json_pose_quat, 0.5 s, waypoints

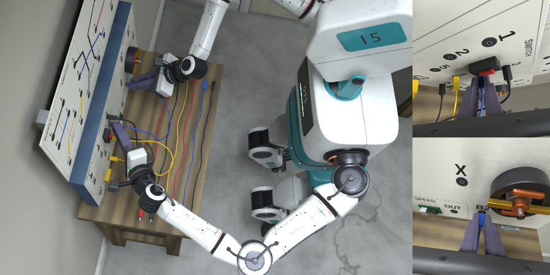R 627 -147 111, 71 -12 -69, -17 -99 0, 12. L 661 45 209, 42 -86 -28, -6 -34 94, 12. Camera 503 537 1464, -7 -35 -93, -100 1 7
{"right": {"position": [0.627, -0.147, 0.111], "rotation": [0.034, 0.915, -0.078, 0.393], "gripper": 0.012}, "left": {"position": [0.661, 0.045, 0.209], "rotation": [0.566, 0.795, 0.101, 0.194], "gripper": 0.012}}

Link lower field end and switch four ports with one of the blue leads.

{"right": {"position": [0.647, -0.151, 0.110], "rotation": [0.033, 0.911, -0.078, 0.404], "gripper": 0.000}, "left": {"position": [0.682, 0.041, 0.208], "rotation": [0.566, 0.791, 0.110, 0.207], "gripper": 0.000}}
